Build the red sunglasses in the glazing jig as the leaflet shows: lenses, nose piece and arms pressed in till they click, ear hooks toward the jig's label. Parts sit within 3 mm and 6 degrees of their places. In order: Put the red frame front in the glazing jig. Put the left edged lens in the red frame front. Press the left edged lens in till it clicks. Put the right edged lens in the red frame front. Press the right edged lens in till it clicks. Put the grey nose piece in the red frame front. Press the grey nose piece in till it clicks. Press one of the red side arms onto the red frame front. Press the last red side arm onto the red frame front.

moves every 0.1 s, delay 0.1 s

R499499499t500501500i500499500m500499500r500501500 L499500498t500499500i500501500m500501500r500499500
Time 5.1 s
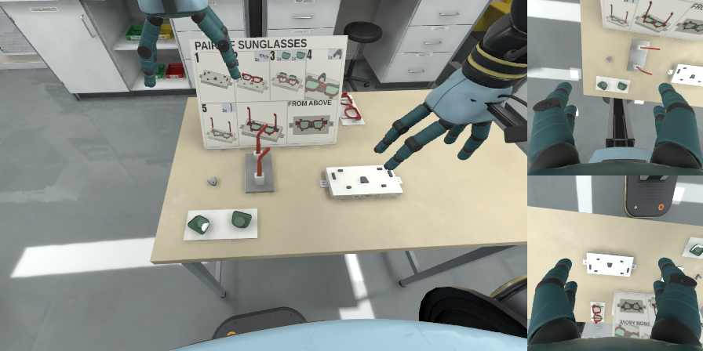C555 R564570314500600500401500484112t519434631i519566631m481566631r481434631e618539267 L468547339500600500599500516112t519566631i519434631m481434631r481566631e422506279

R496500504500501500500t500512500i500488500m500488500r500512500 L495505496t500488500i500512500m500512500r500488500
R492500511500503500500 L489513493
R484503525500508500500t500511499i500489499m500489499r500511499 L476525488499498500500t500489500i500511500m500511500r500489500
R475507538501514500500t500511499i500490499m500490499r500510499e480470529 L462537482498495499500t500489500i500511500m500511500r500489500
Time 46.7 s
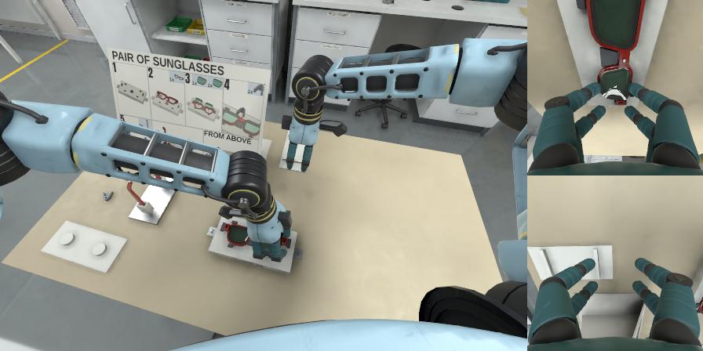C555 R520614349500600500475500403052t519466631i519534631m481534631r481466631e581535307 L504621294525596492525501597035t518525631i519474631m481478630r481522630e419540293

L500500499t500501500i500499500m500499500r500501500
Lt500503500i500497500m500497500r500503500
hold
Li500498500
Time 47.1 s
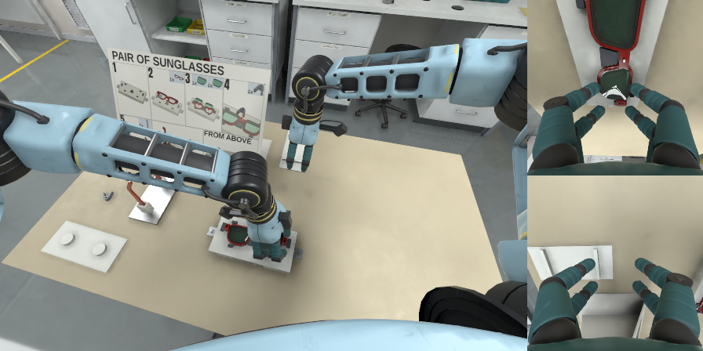C555 R520614349500600500475500403052t519466631i519534631m481534631r481466631e581535308 L504621294525596492525501597039t518527631i519472631m481477630r481523630e419540293

Li500499500m500496501r500503501
Li500501500r500503501
Lm500497501r500503501
Lm500498500
Lr500502500
hold
Lm500499500
L499497498
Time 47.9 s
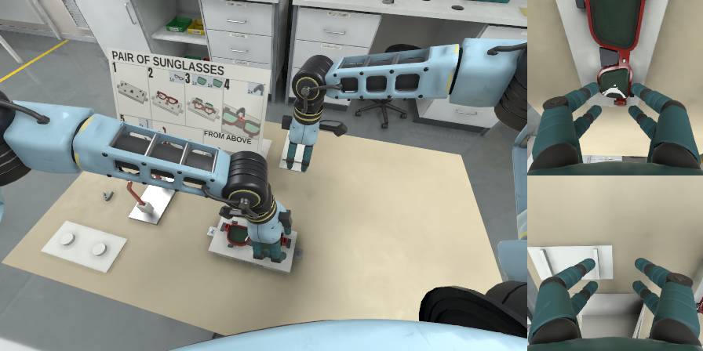C555 R520614349500600500475500403052t519466631i519534631m481534631r481466631e581535308 L504621294525596492525501597040t518528631i519472631m481472631r481528631e419540293

L499494498t500494500i500506500m500506500r500494500
L499492498t500488500i500512500m500512500r500488500
L500493499t500488500i500512500m500512500
L500494499t500488500i500512500m500512500r500488500
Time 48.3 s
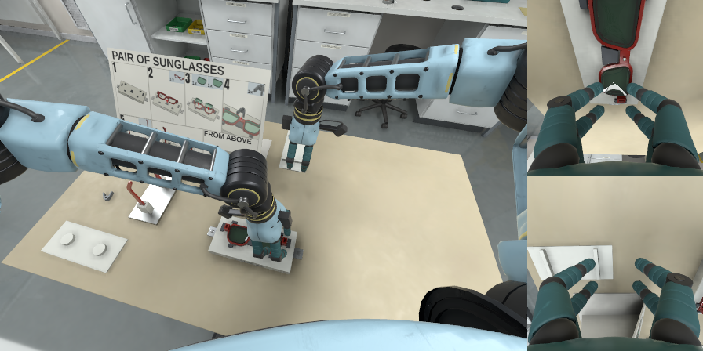C555 R520614349500600500475500403052t519466631i519534631m481534631r481466631e581535308 L504620293525596492525501597025t518520631i519479631m481479631r481521631e418540293

L500496499t500498499i500504498m500503499r500496499
L499497498t500494498i500510496m500510497r500490497
Lt500499500i500502500m500502500r500498500
L499500498t500494499i500508498m500508498r500493498
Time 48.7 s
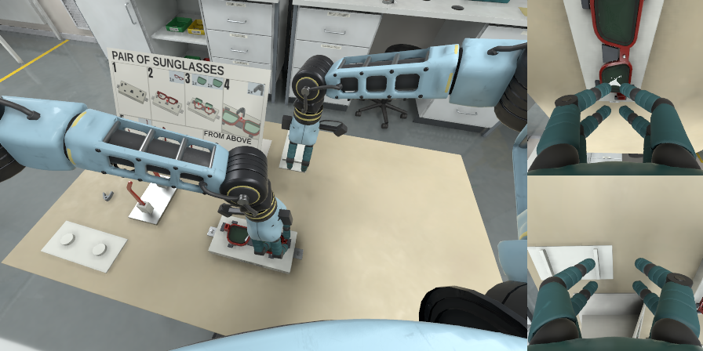C555 R520614349500600500475500403052t519466631i519534631m481534631r481466631e581535307 L504618293525596492525501597007t518512630i519489629m481488630r481512630e418539292

Lt500492497i500512495m500512495r500488495
L500502499t500500501i500500501m500501500r500499500
L500503499t500497499i500504498m500505498r500495498
L500505499t500503501i500497502m500497502r500503502
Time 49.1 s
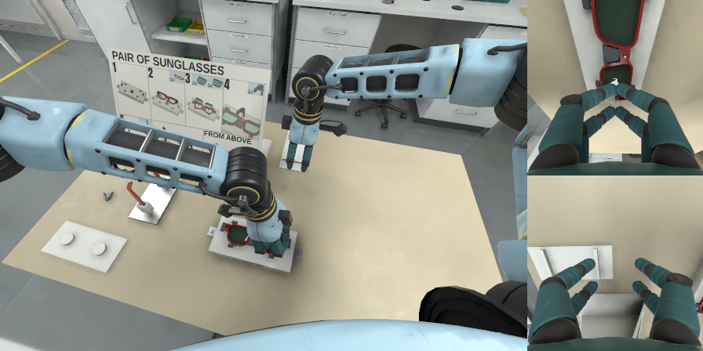C555 R520614349500600500475500403052t519466631i519534631m481534631r481466631e581535308 L504619293525596492525501597000t518508629i519494628m481494628r481507628e418539292

L499506499t500502501i500495502m500496502r500504502
L499507499
L499508499
L499509498t500502501i500498501r500501501
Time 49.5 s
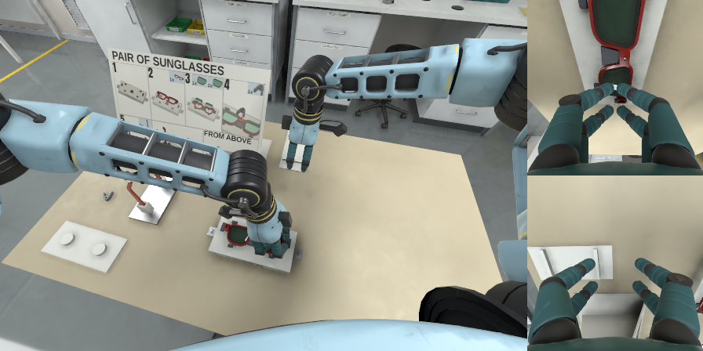C555 R520614349500600500475500403052t519466631i519534631m481534631r481466631e581535308 L504620294525596493525501597003t518509630i519491630m481490630r481511630e418540293

L499511498
L499512498t500499500i500502500m500504499r500496499
L499512498t500495499i500508497m500510496r500490496
Lt500491496i500515493m500516492r500484492
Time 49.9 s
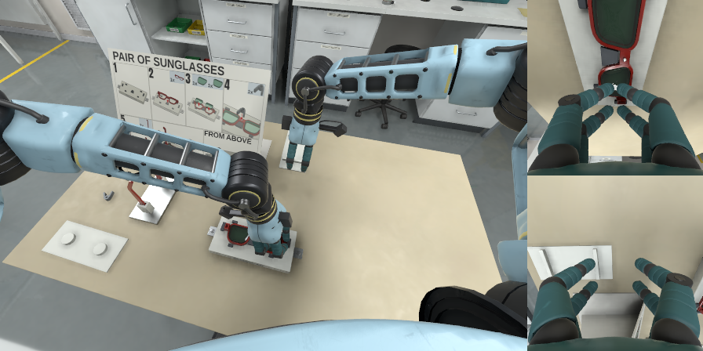C555 R520614349500600500475500403052t519466631i519534631m481534631r481466631e580535308 L504621294525597493525500597003t518510629i519491629m481491630r481509630e419540293

Lt500490496i500516493m500515492r500485492
L499511497m500513493r500487493
hold
hold
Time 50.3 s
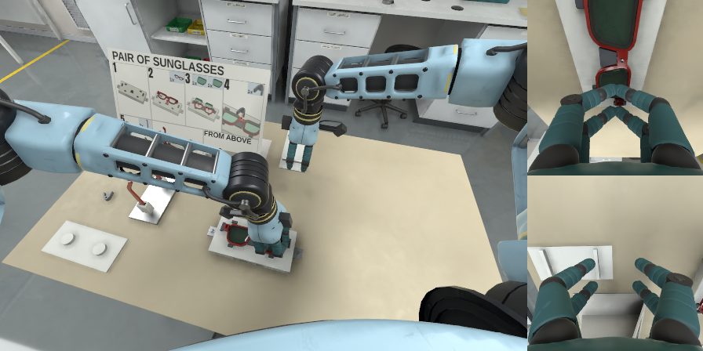C555 R520614349500600500475500403052t519466631i519534631m481534631r481466631e580535308 L504622294525597494525500597000t518506627i519496627m481495629r481506629e419540293

hold
Li500511495
L499508497t501495500i500509497m500511495r500489495
L499501497t501497501i500505499m500507497r500493497
L497492498499498498500t501498500i500504499m500505497r500494497
L486477501499490498500t501502501i500499500m500501499r500499499
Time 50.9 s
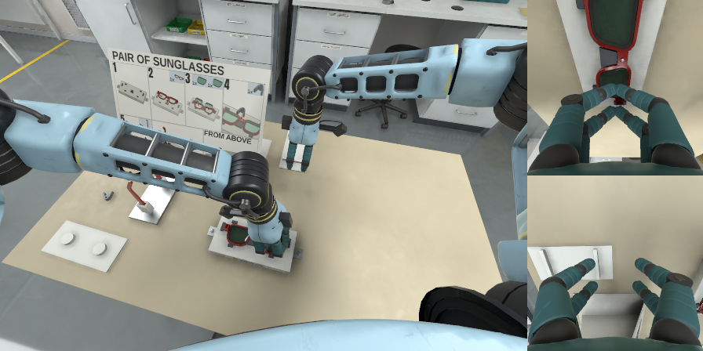C555 R520614349500600500475500403052t519466631i519534631m481534631r481466631e580535308 L504621294524597493525500597000t518507628i519495628m481494629r481506629e419540293

L472462506499480499500t500509502i500490502m500491501r500508501e466475483
L456455511500472500500t500514502i500484502m500485502r500515502
L445456514500467500500i500485502m500486502r500514502
L439458516500466500500
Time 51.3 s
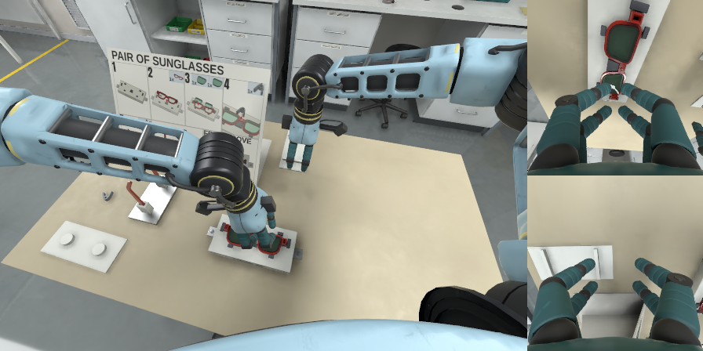C555 R520614348500600500475500403052t519466631i519534631m481534631r481466631e581535307 L494609296527596499502500600017t518518631i519484630m481485630r481515630e410533288

L436461518499465500500
L434463518499465501500t500501500
L433465519499465501500
L432467519499466502500m500499500e464497451
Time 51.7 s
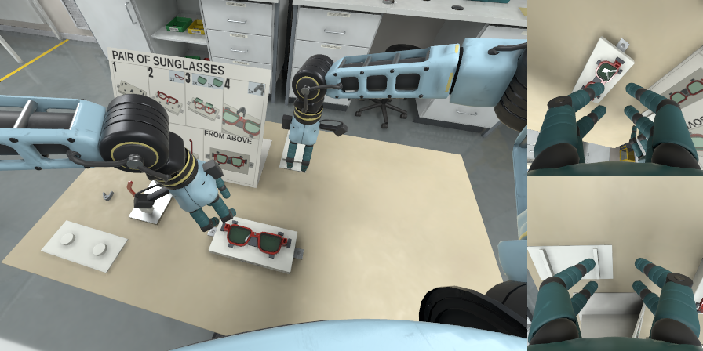C555 R520614349500600500475500403052t519466631i519534631m481534631r481466631e581535308 L475597303526596509466501594027t518522631i519478631m481479631r481521631e390528273

L431469520499466501500e470500453
L430472520499465502500
L430475520499465501500
L429479520499465502500
